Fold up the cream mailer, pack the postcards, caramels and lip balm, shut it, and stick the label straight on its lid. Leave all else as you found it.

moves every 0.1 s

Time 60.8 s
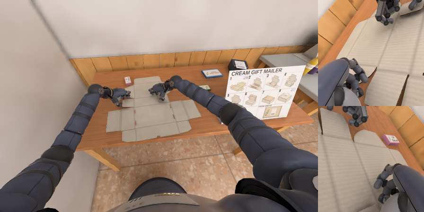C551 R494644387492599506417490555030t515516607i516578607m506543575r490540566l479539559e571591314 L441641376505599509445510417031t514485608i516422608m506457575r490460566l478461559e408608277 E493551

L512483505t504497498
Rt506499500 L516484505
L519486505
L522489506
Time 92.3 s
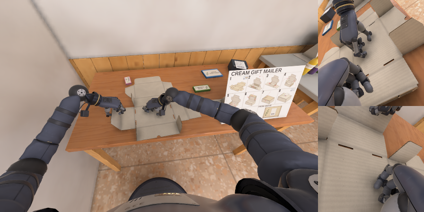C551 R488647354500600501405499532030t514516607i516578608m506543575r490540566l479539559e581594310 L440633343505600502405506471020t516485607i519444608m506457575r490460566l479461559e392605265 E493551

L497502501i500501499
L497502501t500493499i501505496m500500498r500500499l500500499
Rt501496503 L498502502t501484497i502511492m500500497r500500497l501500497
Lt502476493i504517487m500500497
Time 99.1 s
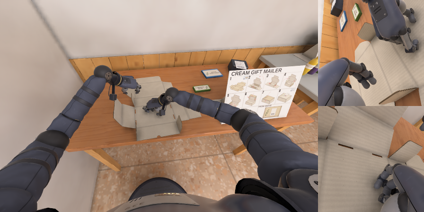C551 R489647354500600501405500532029t515517607i516578607m506543575r490540566l479539559e581594310 L456620375482591537405494469045t515483624i524424625m506423625r490460566l479461560e406597287 E493551

L499526511t500497500m500503500
L499522510t500501500i500500501m500501500
Rt499497503i500499501 L499520509t501489499i500505500m500505499r500500499l500500499
L499519509t500498500i500501500m500501500r500500501l499500500
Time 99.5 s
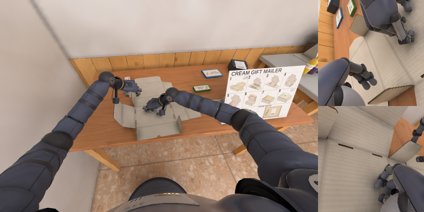C551 R489647354500600501405500532029t515517607i516578607m506543575r490540566l479539559e581594310 L456629378482591537405494469035t515478624i524428626m506427625r490460566l479461559e408599287 E493551

R504517500 L498513506t500490499i500506499m500505499r500500499l500500499
Rt499497503 Lt499503501i500498500m500499501r500500501l500500501
Lt500503500
hold
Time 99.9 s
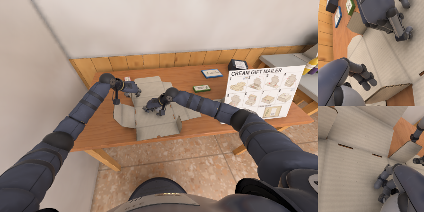C551 R489647354500600501405500532029t515517607i516578607m506543575r490540566l479539559e581594310 L455631379482591537405494469036t515478624i524428625m506428625r490460566l478461560e409599287 E493551

Lt500495500i500505500m500504500
Rt498496503 Lt500495500i500505500m500505500
Li500505500m500506500
Lt500496500i500505500m500505500
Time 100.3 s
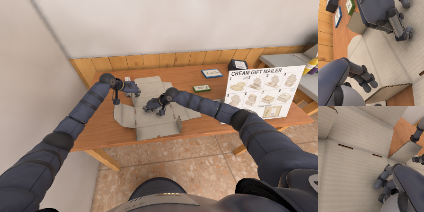C551 R489647354500600501405500532029t514516607i516578607m506543575r490540566l479539559e581594310 L455631379482591537405494469027t515474624i524433625m506433626r490460567l478461560e409599287 E493551

Lt500496500i500505500m500505500
R505517500499500500500 Lt500496500i500505500m500506500
Lt500496500i500505500m500506500
Lt500496500i500505500m500506500
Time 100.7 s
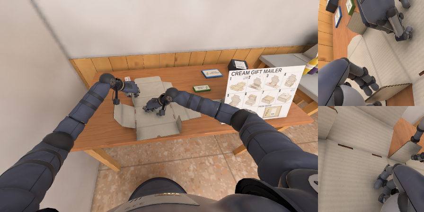C551 R489647354500600501405499532029t514516607i516577607m506543575r490540566l479539559e581594310 L455631379482591537405494469015t515469624i524439626m506440626r490460567l478461560e409599287 E493551

Lt500496500i500506500m500506500
L501502503t500496500i500506500m500506500
Ri499500501 Lt500496500i500506500m500506500
Rt498496503 Lt500495500i500506500m500505500
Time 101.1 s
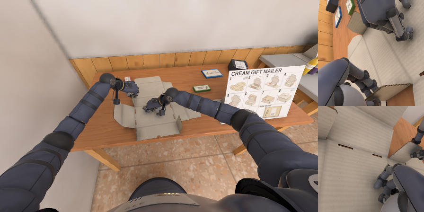C551 R489647354500600501405499532029t514516607i516577607m506543575r490540566l479539559e581594310 L456631379482591537405494469004t515465625i524446626m506447626r490460567l478461560e409599287 E493551

Ri499501501 Lt500495500
Lt500492497i499504498m500505497r500500499l501500499
Lt502476489i497511494m499512492r500500497l501500497
Lt505463479i495517490m498519487
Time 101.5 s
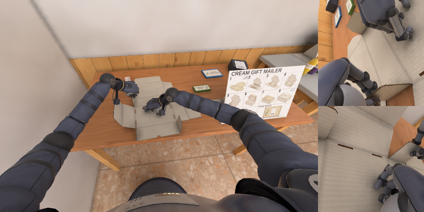C551 R489647354500600501405499532029t514516607i516577608m506543575r490540566l479539559e581594310 L456631379482591537405494469000t515462624i524450625m508449625r490460565l479461558e409599287 E493551

Rt498495503 Lt506460477i495518490m497520487r500500497l501500497
Li495518491m496521487r500500497l501500497
L499501502t506461477r500500497
L499500501r500500497l500500498
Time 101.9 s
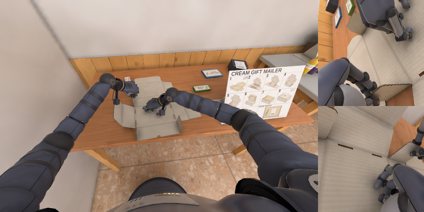C551 R489647354500600501405499532029t514517607i516578608m506543575r490540566l479539559e581594310 L456631379482591537405494469000t515461624i523450625m506449625r490460562l479461555e409599287 E493551

L500498498500500501500i495519490r500500497l500500498
L502495494500499502500
L503494490r500499497l500499498
Ri499502501 L503495486499499502500
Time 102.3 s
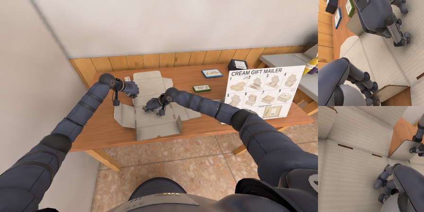C551 R489647354500600501405499532029t514516607i516577608m506543575r490540566l479539559e581594309 L456629375480591538405493468000t514462624i524451625m506449625r490460558l479460553e407600285 E493551

L503497484499499502500
L504500483499499502500t507460476i494517491r500499499l500499499
Rt498495503 L505501482
L505505481498499502500
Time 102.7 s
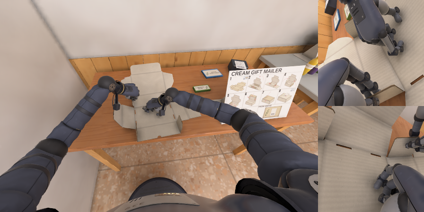C551 R488647354500600501405500532030t515516607i516578608m506543575r490540566l479539559e581594309 L458627368478589539406491467000t514462624i524451624m506450624r490459557l478459551e404602281 E493551

L505508480t508459476i494517491m498519489r499499499l500499499
L504511480497499502500
L503514481497499503500
L503517482
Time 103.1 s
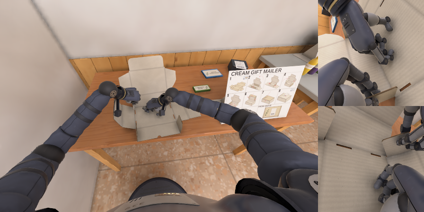C551 R488647354500600501405499532029t515516607i516578608m506543575r490540566l479539559e581594310 L459628361475588540407489466000t512462624i523451625m506450624r490458556l478458551e402604278 E493551

L503519483496499502500t511459476r500499500
L502520484496498502500
L501521487496498502500
Rt498494502i500502500 L500520491497499502500
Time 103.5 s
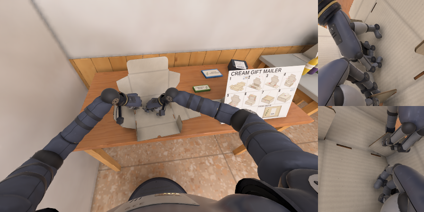C551 R488647354500600501405499532029t515517607i516578608m506543575r490540566l479539559e581594310 L461632354473588538407487465000t513462624i523451625m506450624r490457556l478458551e401607274 E493551

L499517494497499502500
L498515497
L498511501
Ri499500500 L496502508
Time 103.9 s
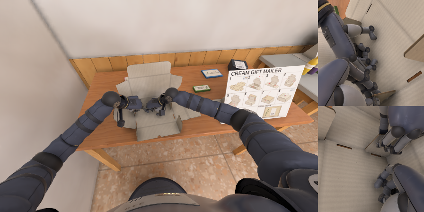C551 R488647354500600501405500532030t514517607i516579608m506543575r490540566l479539559e581594310 L461633353472588538408486465000t514462624i523451625m506450624r490457556l478458551e401608273 E493551

L495495515498500499500
Ri500499500 L493491522498501498500
L493489528498501498500
L494492530499501498500
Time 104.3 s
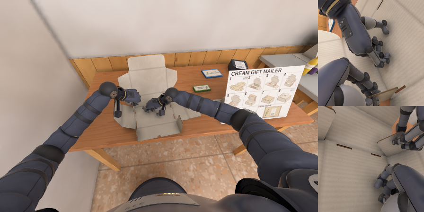C551 R489647354500600501405500532030t514516607i516579607m506543575r490540566l479539559e581594310 L460628361476590537407488466000t514462624i523451625m507449626r490457556l478458551e402604278 E493551

L494496528500501498500t510459475m497521487
L495499522
Ri500499501 L497501516500500499500
Ri500499500 L499501510
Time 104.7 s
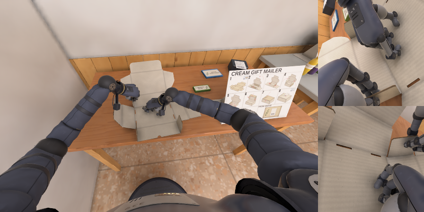C551 R488647354500600501405500532030t514516607i516578608m506543575r490540566l479539559e581594310 L458627368478591536406490467000t515462624i523451625m507449626r490457556l478458551e404601282 E493551

Lm497521485
Rt499495501i500499500
hold
Lt507468484i496513493m498516489
Lt502488496i499504498m499506497
Ri500501500 Lt500501500i500499500m500499500
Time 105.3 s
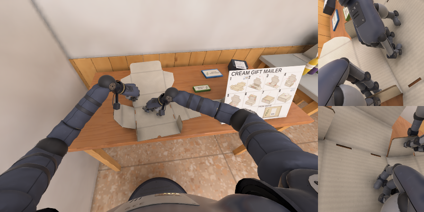C551 R489647354500600501405500532030t515516607i516577608m506543575r490540566l479539559e581594310 L458627368478591536406491467000t516463624i526451624m506449626r490457556l478458551e405601282 E493551

Lt499501499i497497500m500497500
L499502502t499502499i499497500m500497500
Lt500503500i500496500m500496500
Lt500511500i500486500m500487499r500501502l500502504
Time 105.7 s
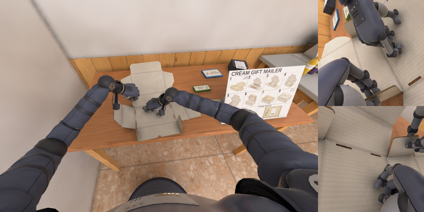C551 R489647354500600501405500532030t515516607i516578608m506543575r490540566l479539559e581593310 L457627368478590537406491467005t515466624i524447624m506445626r490457556l478458551e404601282 E493551

Rt499496501 Lt500516501i500481501m500481500r500502506l500501503
Lt500512501i500483501m500484500r500501504l501502506
Lt500506500l501501503
Lr500500502l500500502
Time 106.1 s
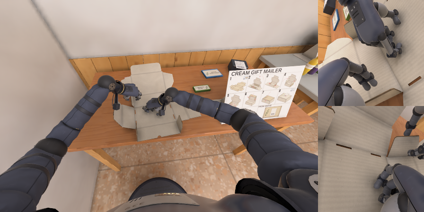C551 R489647354500600501405500532030t515516607i516578607m506543575r490540566l479539559e581594310 L458627368478590537406490467038t515480625i524428625m506427626r490459561l479461556e404601282 E493551

Rt499496500 Ll500500502
Lr500500502
Lr500500502
Lr500500502l501500502
L501500502r500500502
L501496501
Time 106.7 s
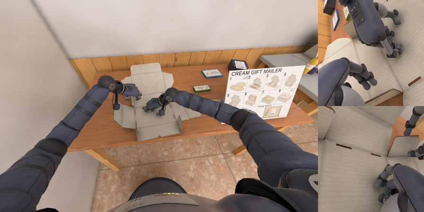C551 R489647354500600501405500532030t515516607i516578607m506543575r490540566l479539559e581594310 L458627368478590537406490467038t515480624i524427625m506426626r490459564l479461559e404601282 E493551

L502485495r500501501e499499500
Rt500496500 L502476487r500501501
L504476479498500500500
L505482472495500500500
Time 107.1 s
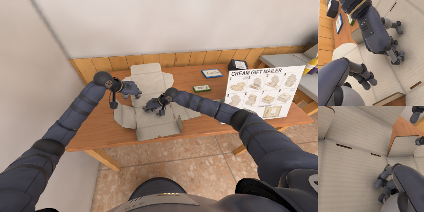C551 R489647354500600501405500532030t515516607i516578607m506543575r490540566l479539559e581594310 L459617361478591536406490467038t515480624i524427625m506426626r490460566l479461559e402600281 E493551

Ri499499501 L506489464493499500500
L508495457492499500500
Rt501497501 L508499455492500500500
L509502455492500499500
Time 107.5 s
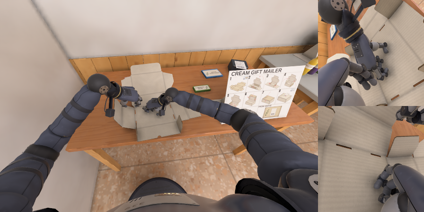C551 R488647354500600501405499532030t515516607i516578607m506543575r490540566l479539559e581594310 L462613342478594527406487468038t515480624i524427625m506426626r490460566l479461560e399601277 E493551

L509507455493500498500
Rt501497500 L509511455495500498500
L509514456496500498500
L509515459497501498500
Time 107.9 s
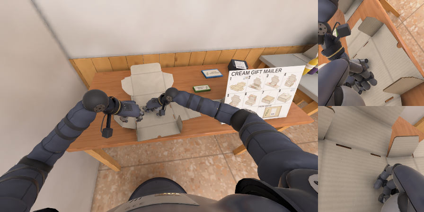C551 R489647354500600501405499532030t515516607i516578608m506543575r490540566l479539559e581594310 L466617321481596521406488468038t515480624i524427625m506426626r490460566l479461560e395606268 E493551

L506510476
Ri499500500 L502504494
hold
Rt501497500
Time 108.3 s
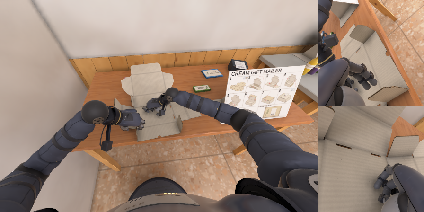C551 R489647354500600501405499532030t515516607i516578607m506543575r490540566l479539559e581594310 L468619314482596520405489469038t515480624i524427625m506426626r490460566l479461560e394607264 E493551

hold
hold
Rt501497501
Ri500500501
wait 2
L500509503
Rt501497501 L500516503
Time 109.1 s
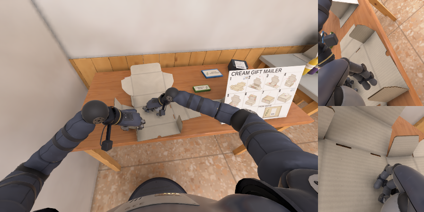C551 R489647354500600501405499532030t516516607i516578607m506543575r490540566l479539559e581594310 L468621314482596520405489470038t515480624i524427625m506426626r490460566l479461560e394608264 E493551

L500519504500499500500
Ri499500501 L500520504e502508490
L500520503
L500517504
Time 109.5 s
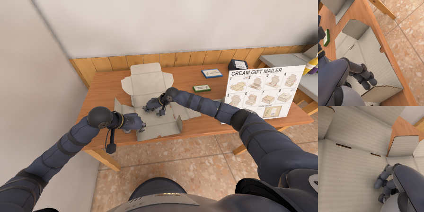C551 R489647354500600501405499532030t516516607i516578607m506543575r490540566l479539559e581593310 L468628315482596520406489469038t515480624i524427625m506426626r490460566l479461560e394610259 E493551

L500511504
hold
Rt502496501
hold
Lt500496500i500505500m500505499
